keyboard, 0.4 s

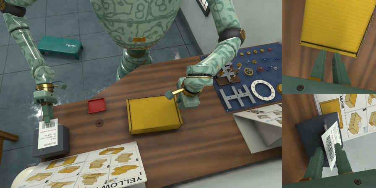R -381 678 201, 21 31 -93, 7 -95 -30, 23. L 178 618 258, -5 100 -3, -14 2 99, 14. Base. Camera 757, 2 90 44, 100 -2 0

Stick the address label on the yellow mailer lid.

R> d1 r6 s5 x23
